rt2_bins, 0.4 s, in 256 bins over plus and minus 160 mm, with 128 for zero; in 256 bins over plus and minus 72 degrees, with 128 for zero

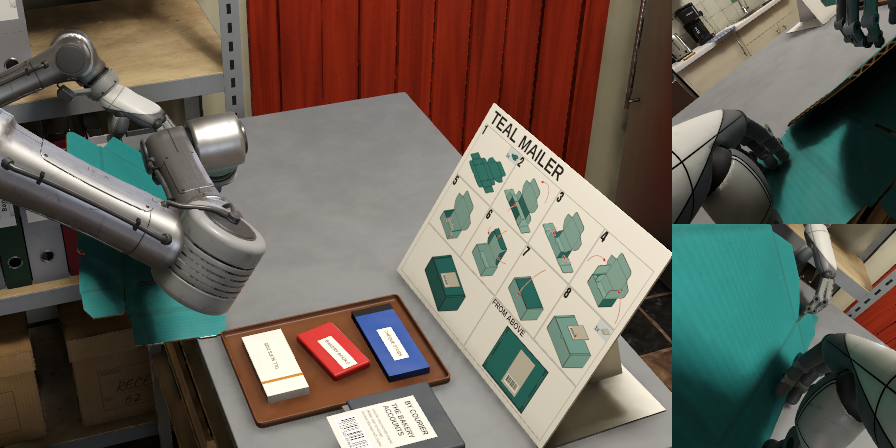R 542 -13 904, -2 -6 -100, 31 95 -6, 45, tips 14 20 134, 24 80 135, 7 81 135, -11 82 131. L 569 266 879, -4 -11 -99, -81 59 -3, 80, tips 11 -1 133, 25 -98 135, 7 -98 135, -11 -99 131. Base. Camera -71 -1319 1864, 46 70 -55, 83 -55 0

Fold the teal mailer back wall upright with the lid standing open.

0 128 128 128 128 128 128 138 128 128 128 128 128 128 128 128 128 128 128 128 128 128 128 128 128 128 68 128 128 128 128 128 128 128 128 128 128 128 128 128 128 128
